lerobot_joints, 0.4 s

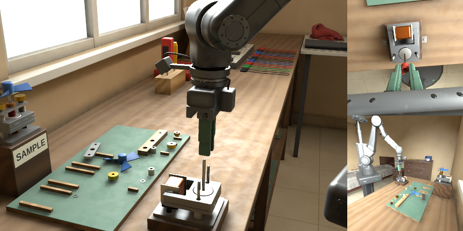R joints -54 29 104 0 47 34, 346 284 169, 0 0 -100, 35 -94 0, 14. Torso joints 491. Base. Camera -18 809 466, 61 -72 -35, -76 -65 0
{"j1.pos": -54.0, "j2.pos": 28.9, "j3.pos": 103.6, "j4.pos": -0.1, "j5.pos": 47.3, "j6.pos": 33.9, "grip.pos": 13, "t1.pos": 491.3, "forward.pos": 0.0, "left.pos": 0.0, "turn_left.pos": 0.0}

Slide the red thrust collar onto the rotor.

{"j1.pos": -54.1, "j2.pos": 30.2, "j3.pos": 104.1, "j4.pos": -0.1, "j5.pos": 45.3, "j6.pos": 33.9, "grip.pos": 0, "t1.pos": 491.2, "forward.pos": 0.1, "left.pos": 0.2, "turn_left.pos": 0.0}
